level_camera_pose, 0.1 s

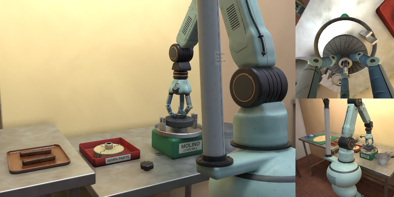R 133 277 1170, 0 100 0, -67 0 74, 25, tips 0 -20 145, 19 11 146, -17 10 146. Base. Camera 1232, 0 18 98, 100 -1 0
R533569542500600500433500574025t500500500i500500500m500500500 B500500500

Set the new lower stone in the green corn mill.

R533571542500600500433501574010t500525485i469480477m531483478
